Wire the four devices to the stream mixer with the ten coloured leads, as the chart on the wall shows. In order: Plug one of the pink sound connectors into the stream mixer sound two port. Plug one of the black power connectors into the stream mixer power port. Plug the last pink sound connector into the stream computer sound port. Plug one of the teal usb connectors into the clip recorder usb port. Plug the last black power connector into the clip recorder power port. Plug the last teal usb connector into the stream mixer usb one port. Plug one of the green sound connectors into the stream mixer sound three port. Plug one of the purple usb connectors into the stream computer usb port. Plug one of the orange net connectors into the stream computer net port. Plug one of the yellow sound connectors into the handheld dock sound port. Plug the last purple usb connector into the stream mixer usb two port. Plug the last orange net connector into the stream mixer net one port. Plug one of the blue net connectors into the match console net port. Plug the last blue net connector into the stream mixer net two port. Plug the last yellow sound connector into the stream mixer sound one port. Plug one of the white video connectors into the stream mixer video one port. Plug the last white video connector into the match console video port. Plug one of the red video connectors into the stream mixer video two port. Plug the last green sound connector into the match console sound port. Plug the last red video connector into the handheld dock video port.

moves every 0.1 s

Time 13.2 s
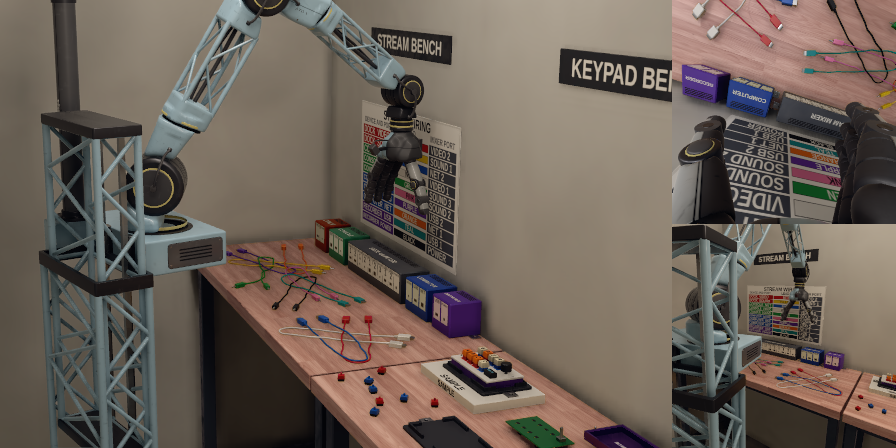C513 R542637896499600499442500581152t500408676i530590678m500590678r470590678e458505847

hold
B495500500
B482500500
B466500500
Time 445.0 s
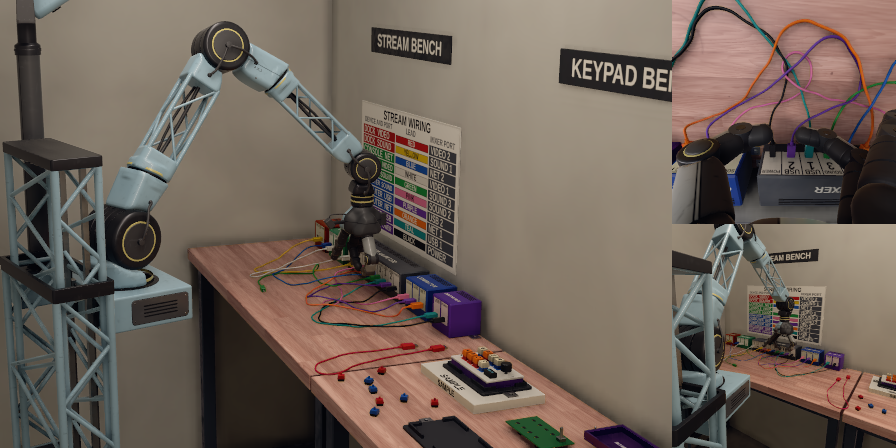C513 R519685896500600501467499594027t500474658i530625657m500524660r470625657e433541873

R514499444499502500500
R514500445
R515501445
R515500445500501500500
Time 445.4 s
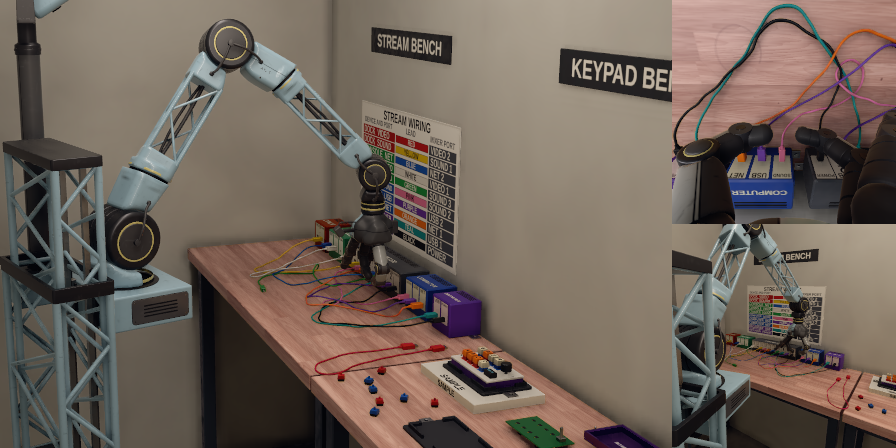C513 R525685873500600500469500595027t500474658i530625657m500524660r470625657e438539864

R514500445e512500481
R514500445500502500500e512502483
R514500445
R515499444
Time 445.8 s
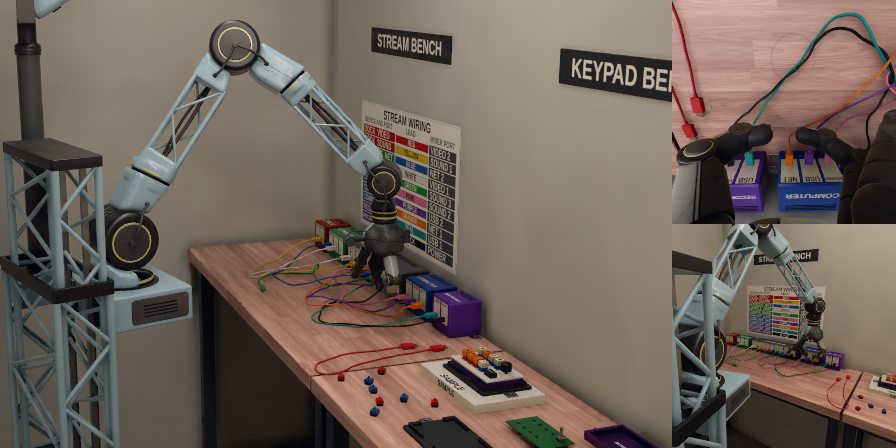C513 R530685853500600501471499596027t500474658i530625657m500524660r470625657e443540856

R514500444499501500500
R514501445
R514506447499501500500
R513512449e521511484
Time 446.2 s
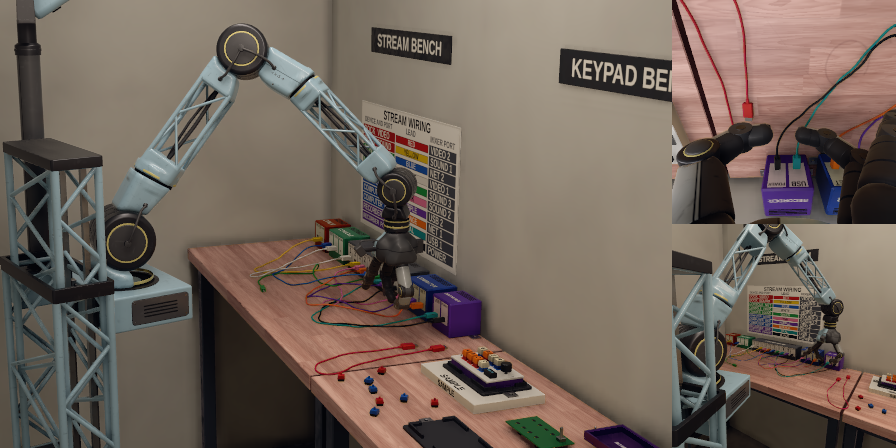C513 R536685827499600501472499596027t500474658i530625657m500524660r470625657e450542846

R511522459500501499500
R508527471
R504525482
R503518490
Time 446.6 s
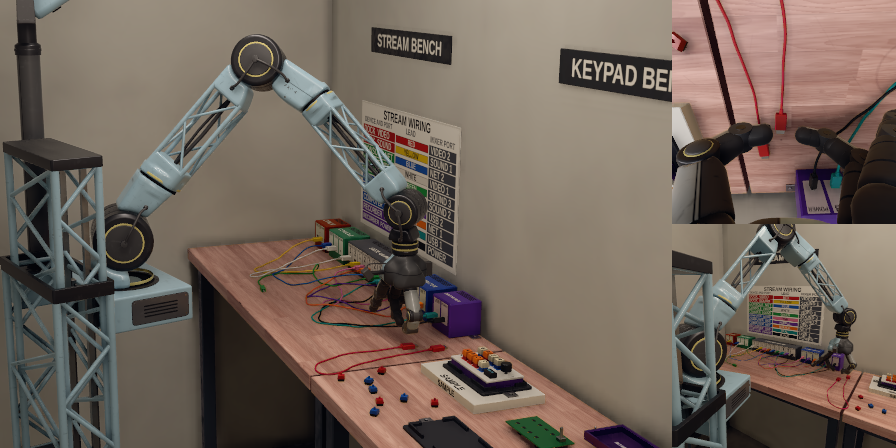C513 R540695814500600501472499596027t500474658i530625657m500524660r470625657e459547841

R501509496
hold
hold
hold
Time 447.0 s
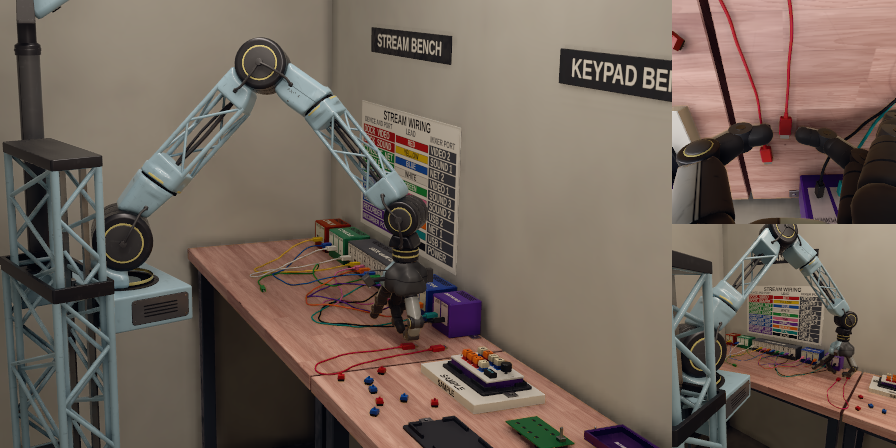C513 R540697813500600501472499596027t500474658i530625657m500524660r470625657e460549840

hold
R499501500500500498500
R499502500502500496500
R498504500504500494500
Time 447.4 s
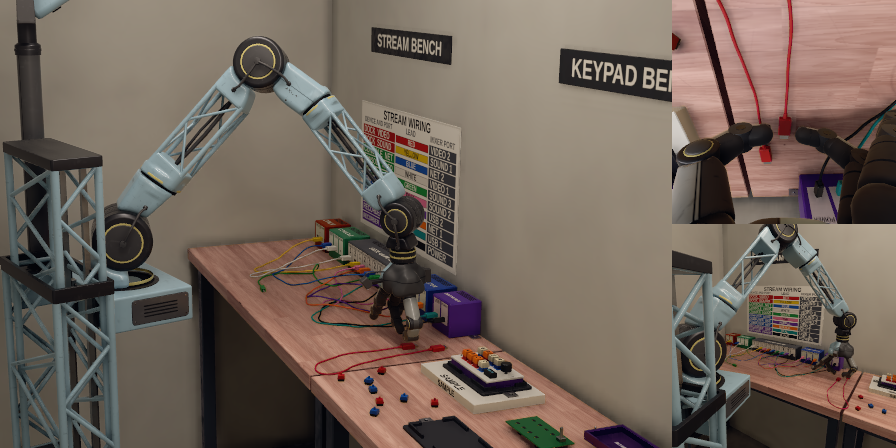C513 R540698813504600502472499596027t500474658i530625657m500524660r470625657e459548839

R498505500505500492500
R496506500506500490500
R496505501507500490500
R497505499506500491500
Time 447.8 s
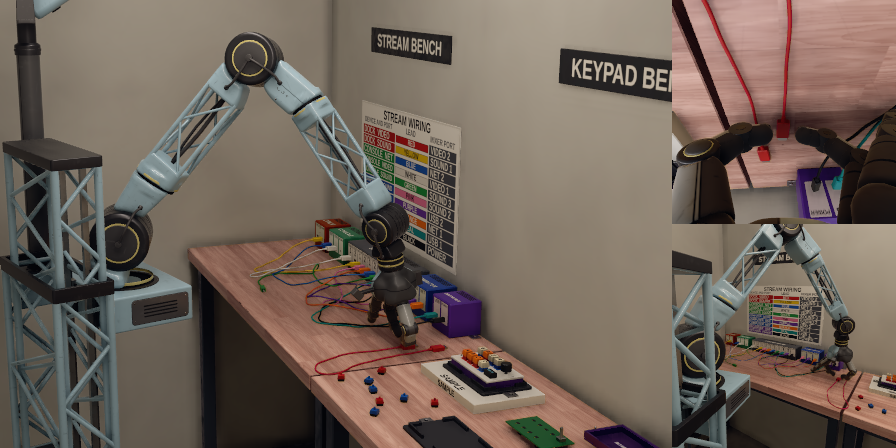C513 R539701813517598511472494596027t500474658i530625657m500524660r470625657e456544830

R498506500505500492500
R498508500
R499510499
R500508500501500499500
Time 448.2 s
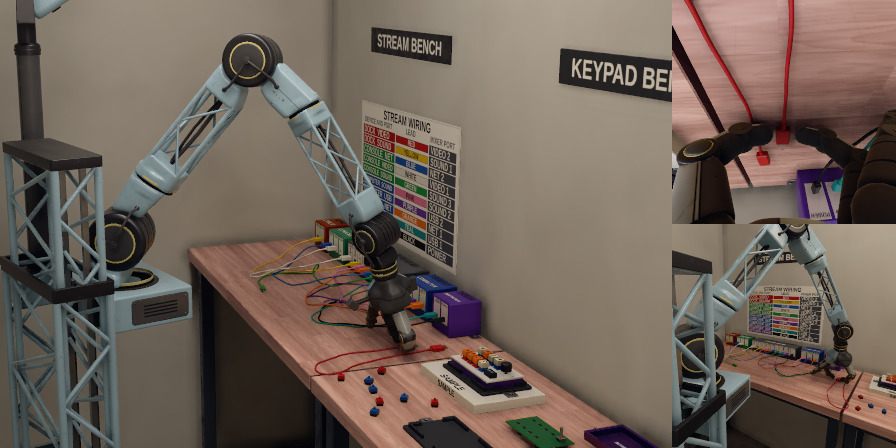C513 R538704813522597514471493596027t500474658i530625657m500524660r470625657e456544822

hold
R499499500
R500500501t500503500m500498500
Rt500506500m500495500
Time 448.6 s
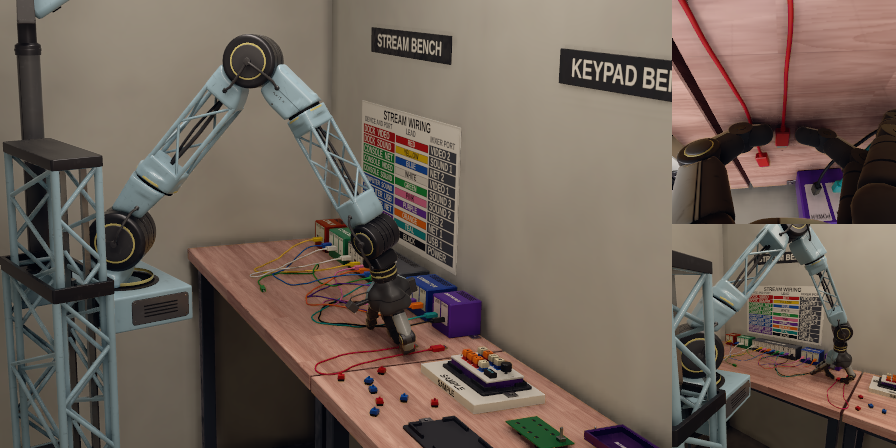C513 R538705813523596514472493596025t500475658i530625657m500523660r470625657e456544821

hold
Rm500495500
Rt500503500m500495500
Rt500503500m500495500
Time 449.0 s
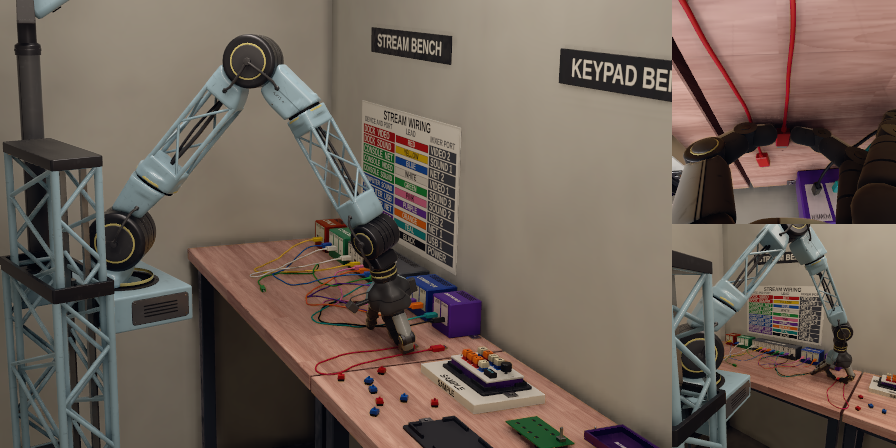C513 R538705813523596514472492596015t500480658i530625657m500518660r470625657e456544821

Rt500503500m500495500
Rt500501498m500495497r500499501
R500499500t500501498i500498502r500496503
R500492500t500503498i500497503m500494497r500495505e496496508
R500482500r500495504e490492511
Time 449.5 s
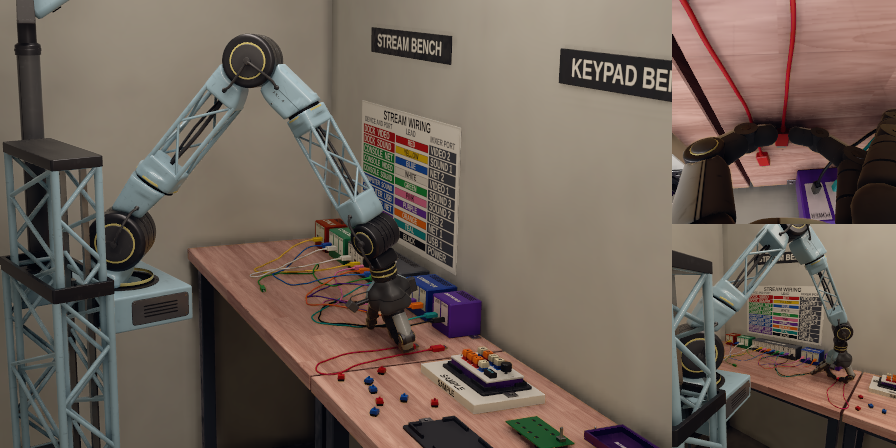C513 R538703813523596514472492596012t500480658i530623658m500515659r470622659e455544822

R500471501t500504498i500497502m500494498r500495504e483487511
R499464500i500497502e477484510
R492456503t500505498i500497502m500493497r500497503
R482453508500499501500i500494504m500492496r500497503
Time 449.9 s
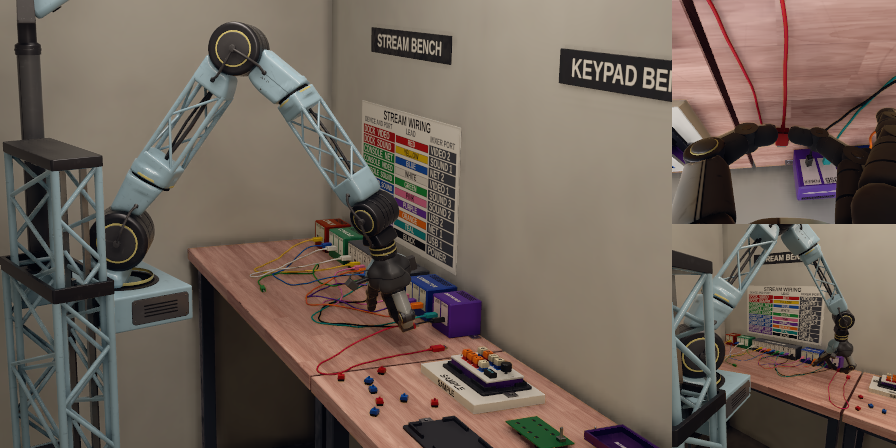C513 R538692813523596514472493596011t500480658i530619661m500515660r470617663e446537826

R468458512500498501500t500506497i500494504m500491496r500496503
R458469516500498500500t500507497i500495504m500490495r500501499
R456477517500498500500
R459482516t500508496i500497502m500488494r500499500
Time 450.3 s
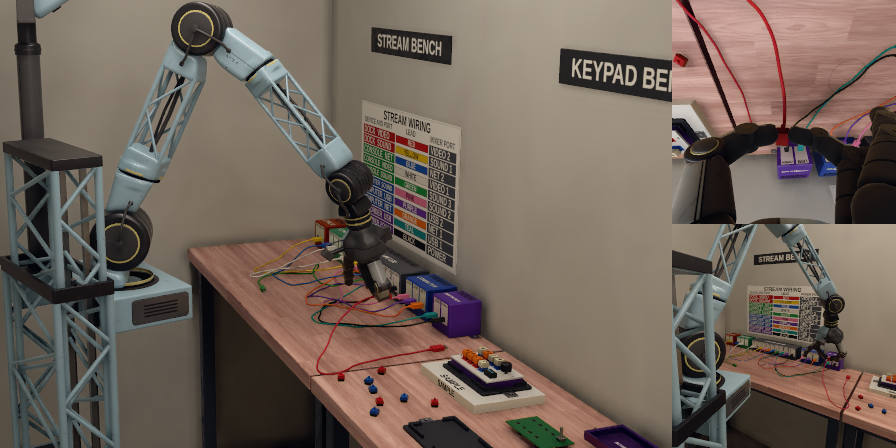C513 R522675820523596515469493595011t500481658i530614666m500515660r470616664e425527828

R470488512500498501500
R480493507t500509495i500497502m500486493r500496503
R491497503r500495503
R497499502t500510495i500496503m500485492r500494504
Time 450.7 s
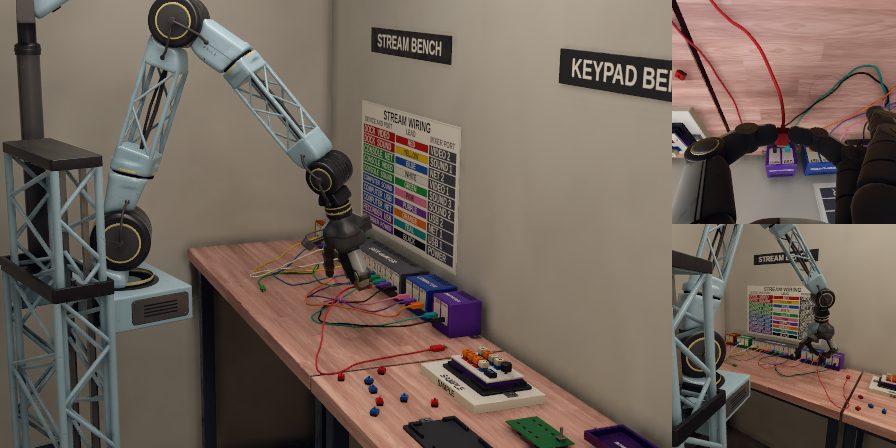C513 R513671823523596515468493594011t500481659i530610668m500515660r470612667e415523828

R500500501500500501500t500509495i500492505m500486493r500492505
Ri500492505r500492505
Ri500492504r500492505
Ri500494503m500486492r500493504
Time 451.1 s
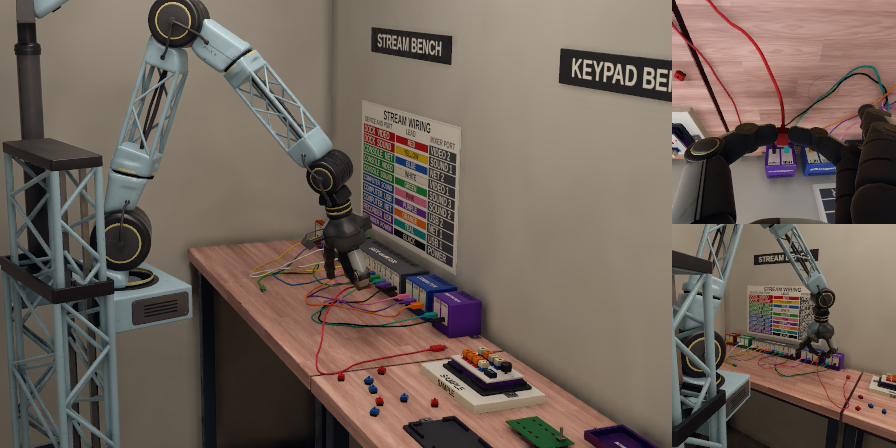C513 R513671823522596515468493594011t500481659i530602673m500515661r470603673e416523828

R499500500498501499500i500494503r500495503
R498500504496501498500
R490499517496501498500i500496502r500498501
R482498532497501498500
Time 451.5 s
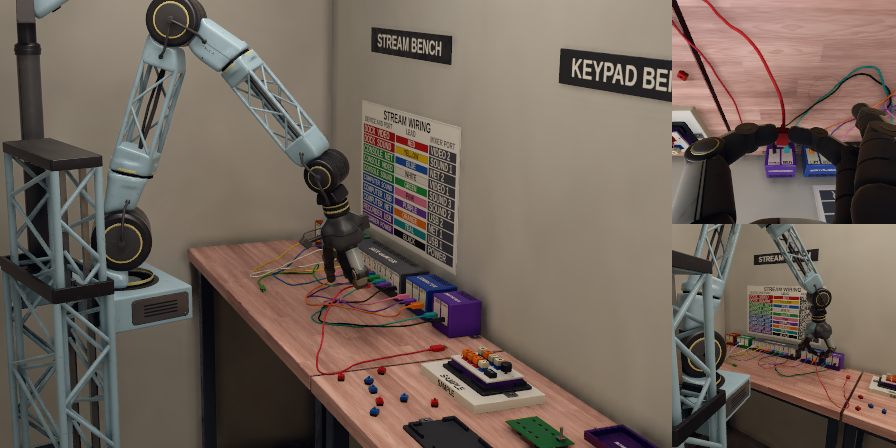C513 R512671826524596511469497595011t500481659i530596676m500515661r470598675e413523829

R474497543498500498500
R471498548t500510494m500485491r500499500
R471498549i500499500m500486492
R471498550m500485491r500499500
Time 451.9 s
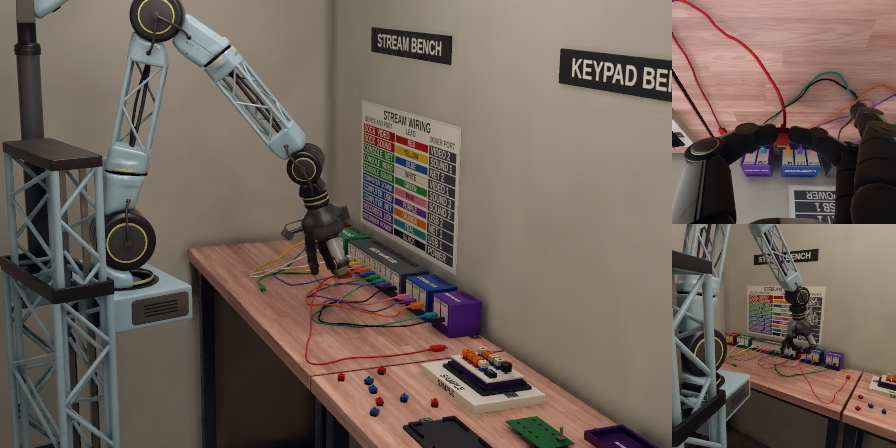C513 R501670845526596509469500595011t500481659i530595676m500515661r470596676e402520832

R470497550500499501500t500512493m500482489r500498500
R470497550t500510494i500499500m500485491r500498501
R469498549m500486492r500498501
R469499549t500511493m500484490r500499500
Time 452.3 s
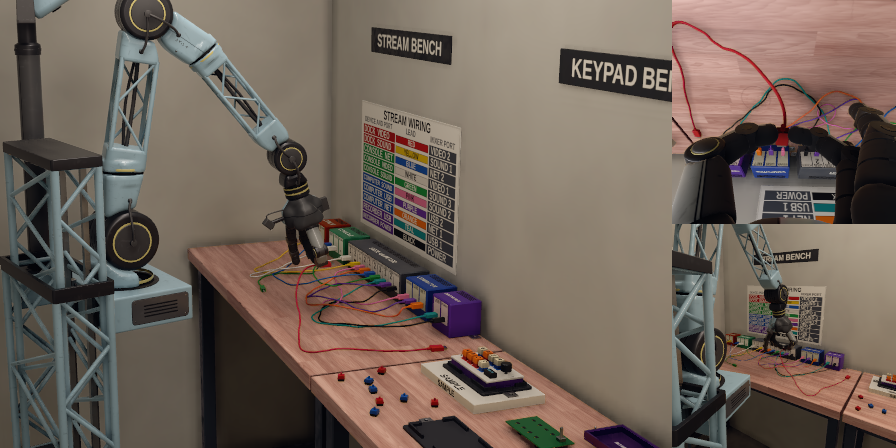C513 R489669865526596508468500595011t500481659i530593676m500515661r470594676e394519832

R467500548501499501500t500513492i500501500m500481488
R466501547t500514491m500478486r500501500
R464502546t500516490m500476484
R463503545t500518489m500474482
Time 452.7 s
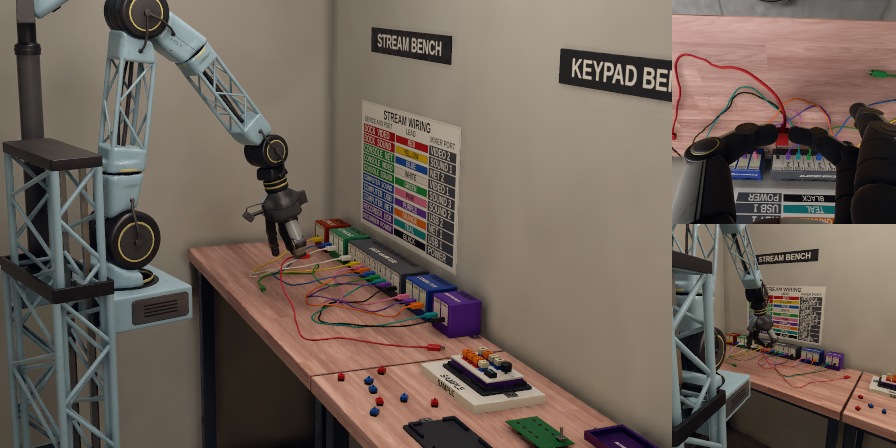C513 R475669885526596508468500595011t500481659i530594676m500515661r470595676e391519834

R462504544501499501500t500518488m500473481
R461504543
R461504542
R462504543
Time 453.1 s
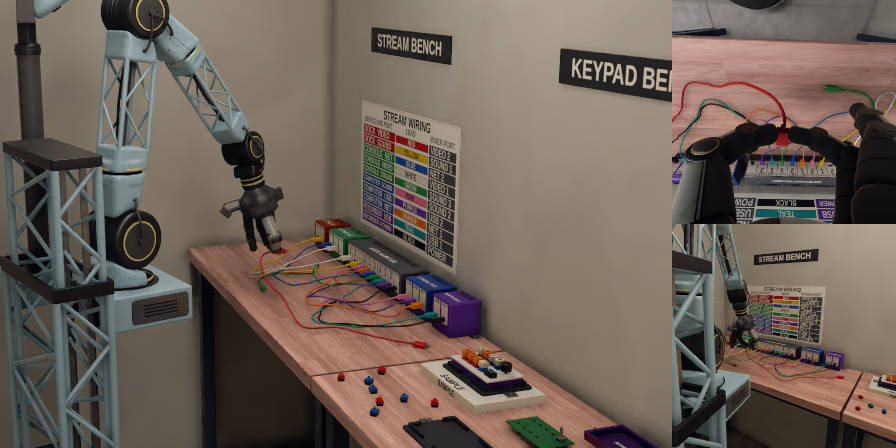C513 R459671903526596509467500594011t500481659i530594676m500515660r470595677e390519837

R463505544501499501500
R466506546t500517489m500475483r500499500
R477507549m500474482
R492508552500499500500t500516490m500476485e513509539
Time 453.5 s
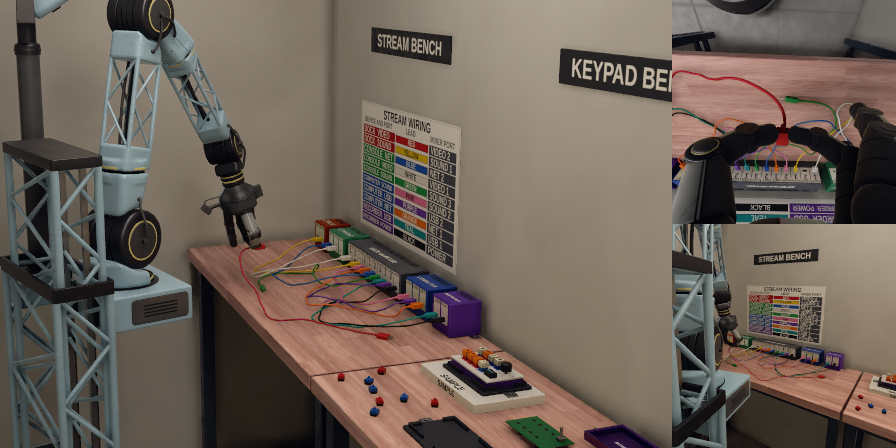C513 R446673922526596509466500594011t500481659i530594676m500515660r470594677e392521847

R512509550500498501500t500518488m500474482e518512542
R528509546501498501500t500517489i500499500m500475483
R541509539m500474482
R546509534501499500500t500518488m500473481
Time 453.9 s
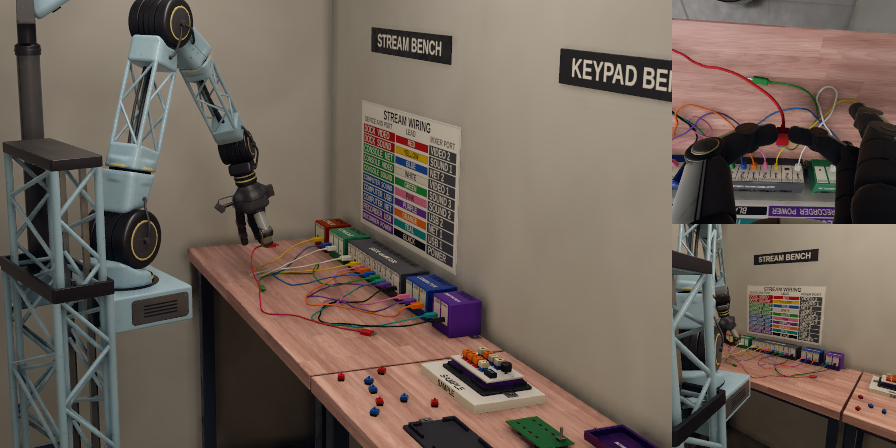C513 R456677941524597509465500594011t500481659i530593677m500515660r470594677e402526864

R548509531i500501500r500501500
R550508528501499499500
R552509526501498499500
R553509524
